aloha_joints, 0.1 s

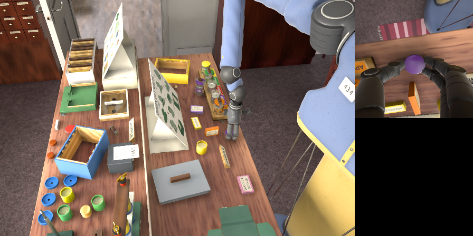R joints 70 91 -140 132 -28 -39 44, 158 -497 802, 0 -1 -100, 44 90 -1, 42, tips 0 -32 176, 15 33 178, -15 32 178. Torso joints 885. Base. Camera 810 343 1956, -27 -64 -72, -92 39 0
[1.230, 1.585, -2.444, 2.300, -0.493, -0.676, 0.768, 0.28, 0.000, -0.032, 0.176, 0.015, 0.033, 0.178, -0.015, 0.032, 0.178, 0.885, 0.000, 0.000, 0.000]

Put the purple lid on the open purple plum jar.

[1.232, 1.596, -2.436, 2.309, -0.509, -0.678, 0.771, 0.18, 0.000, -0.006, 0.167, 0.015, 0.011, 0.172, -0.015, 0.010, 0.172, 0.885, 0.000, 0.000, 0.000]
